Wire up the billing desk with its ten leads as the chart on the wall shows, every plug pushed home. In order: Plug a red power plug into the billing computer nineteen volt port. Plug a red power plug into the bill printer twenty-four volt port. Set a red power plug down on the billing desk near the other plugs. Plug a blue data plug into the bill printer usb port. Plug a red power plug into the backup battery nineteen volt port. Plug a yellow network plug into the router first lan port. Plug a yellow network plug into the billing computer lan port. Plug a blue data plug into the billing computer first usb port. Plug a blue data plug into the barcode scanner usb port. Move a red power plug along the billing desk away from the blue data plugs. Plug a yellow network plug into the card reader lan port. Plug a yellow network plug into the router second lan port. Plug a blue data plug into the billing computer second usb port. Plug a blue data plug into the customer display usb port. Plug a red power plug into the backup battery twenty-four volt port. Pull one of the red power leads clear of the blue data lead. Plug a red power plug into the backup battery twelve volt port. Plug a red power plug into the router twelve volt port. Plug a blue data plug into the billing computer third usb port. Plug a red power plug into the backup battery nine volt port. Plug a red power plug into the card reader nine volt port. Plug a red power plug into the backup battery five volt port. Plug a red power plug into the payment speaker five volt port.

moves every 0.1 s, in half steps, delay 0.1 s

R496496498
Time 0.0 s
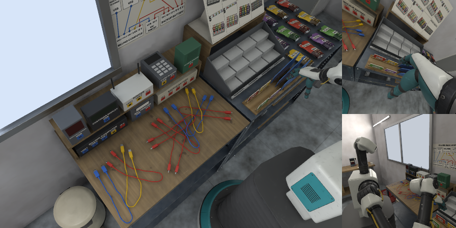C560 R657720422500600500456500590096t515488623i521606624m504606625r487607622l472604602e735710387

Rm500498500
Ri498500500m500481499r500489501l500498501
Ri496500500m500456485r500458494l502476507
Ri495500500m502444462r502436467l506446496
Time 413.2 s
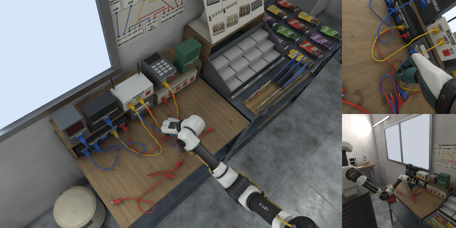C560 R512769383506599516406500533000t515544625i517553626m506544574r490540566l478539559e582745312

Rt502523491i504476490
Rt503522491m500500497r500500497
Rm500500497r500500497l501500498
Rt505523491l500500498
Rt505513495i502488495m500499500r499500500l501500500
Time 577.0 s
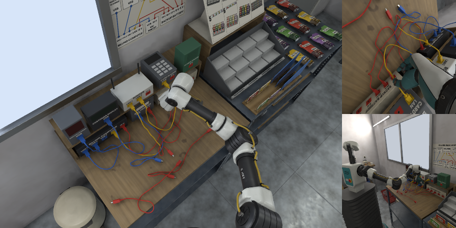C560 R514744413510577563438554443013t515527624i515567625m507543574r490540566l479539559e581711350

R491470425476512498500
R488478419468514499500
R488486419464514500500
R490496419462514498500
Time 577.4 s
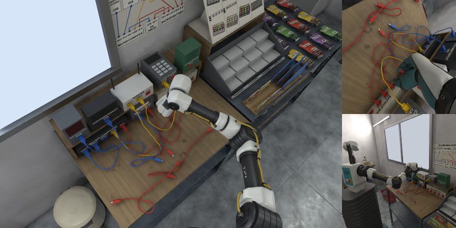C560 R512740400515585550435547440013t515527624i515567625m507543574r490540566l479539559e582709350

R490504423462514498500
R489512429460514498500
R490516437460512498500
R491522445460510498500
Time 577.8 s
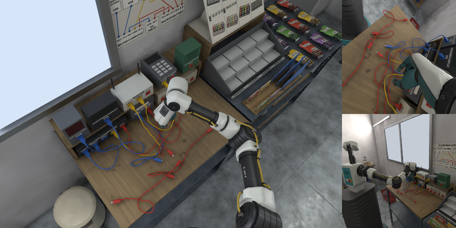C560 R510742382521596521429529436013t515527624i515567625m507543574r490540566l479539559e580710350

R493528454460508498500
R494534464459508496500
R497540472459506496500
R498546480464504498500
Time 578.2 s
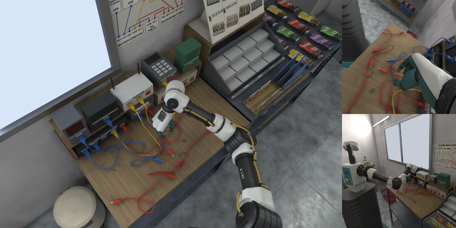C560 R509748374523597495426514435013t515527624i515567625m507543574r490540566l479539559e577714349

R499550486470504499500
R499556490480502498500
R499558494488500499500
R502546496
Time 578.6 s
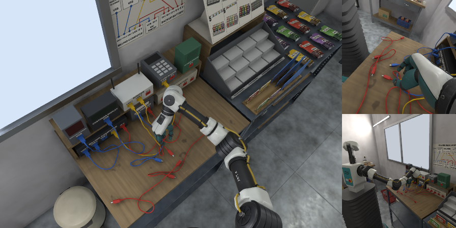C560 R508760370524593472424501435013t515527624i515567625m507543574r490540566l479539559e568722345

R502528496
R502514498
R502510498
hold
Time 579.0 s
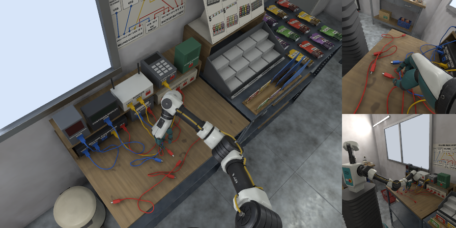C560 R508767370524593471424500435013t515527624i515567625m507543574r490540566l479539559e567724344

hold
hold
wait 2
R505500489
R510504483
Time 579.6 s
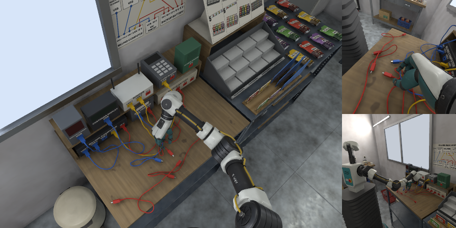C560 R508767370524593472424500435013t515527624i515567625m507543574r490540566l479539559e567725344

R516508476500498500500
R518510476500496500500
R516516480
R511520485500498500500
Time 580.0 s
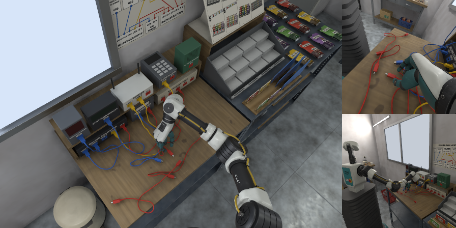C560 R511770366525593472425500433013t515527624i515567625m507543574r490540566l479539559e574725343

R505520489
R503518494
R502512496
R500508498
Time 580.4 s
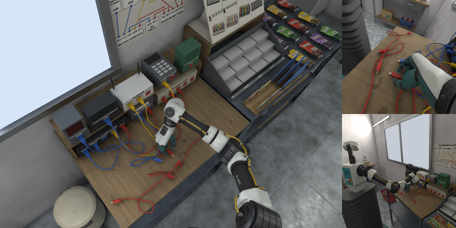C560 R512774364525593472426500433013t515527624i515567625m507543574r490540566l479539559e574726342

hold
hold
R502498498
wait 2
Rt500504500i500495500
hold
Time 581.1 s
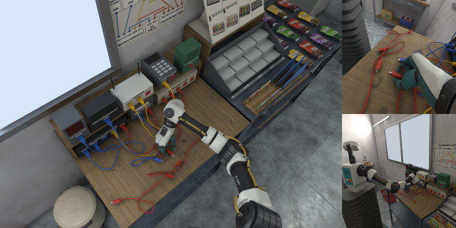C560 R512776365525593472426500433013t515527624i515567625m507543574r490540566l479539559e574727342

Rt500505500i500494500
Rt500504500i501494500
Rt500504500i501494500
Rt500504500i501494500
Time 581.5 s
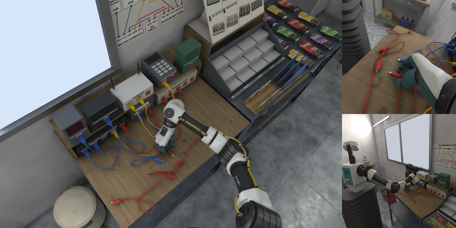C560 R512776364525593472426500433005t516532624i516560626m507543574r490540566l479539559e574727342

Rt499504500i500495500
Rt500509497i501490496m500500499r500500499l500500499
Rt501519493i503481491m500500497r500500497l501500497
Rt503527488i505474486
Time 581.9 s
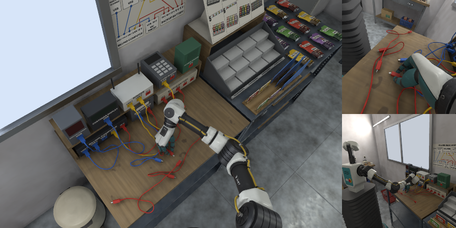C560 R512775364525593472426500433002t515533625i516557626m507543574r490540566l478539559e574727342

Rt502519493i504482493m500500497r500500497l501501497
Rt502521492i504481492m500500497r500500497l501501497
Rt501513496i501487495m500500497r500500497
Rt501510497i494488495m500500497r500500497l500500498
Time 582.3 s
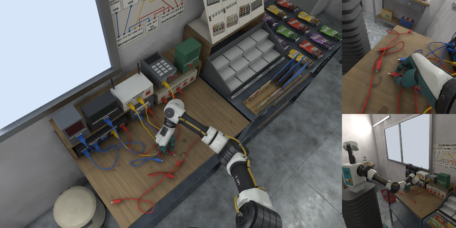C560 R512776365525593472426500433000t514536624i527555625m507544570r490540562l479540555e574727342

Rt505510497i492487494m500500497r500500497l500500498
Rt506513495i498483493m500500497l500500498
Rt506517494i503482493m500500497r500501498l500501498
R502492496500502498500t504511496i502489496m500500497r500501498
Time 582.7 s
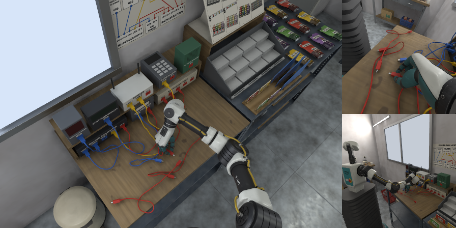C560 R512776365525593472426500433001t515534624i516557625m507544566r490540559l479540553e574727342

R500484496501506494500t502511496l500501499
R500474498503512488500m500501498r499501499l500501499
R498466498504518483500
R500458498506522479500
